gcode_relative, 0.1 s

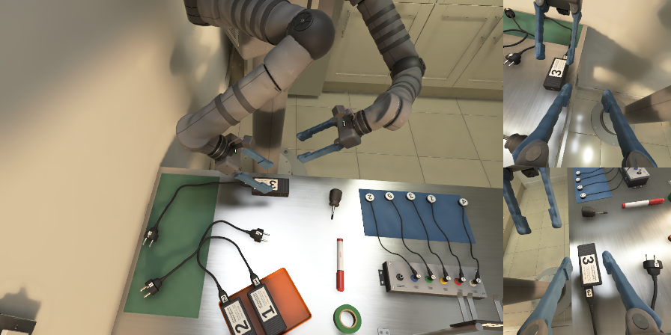R 460 -244 73, 34 62 -71, 88 -47 0, 64. L 423 -105 91, -35 -68 -64, -89 45 0, 64. Camera 854 -462 814, -50 22 -84, 41 91 0

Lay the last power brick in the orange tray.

G4 P0
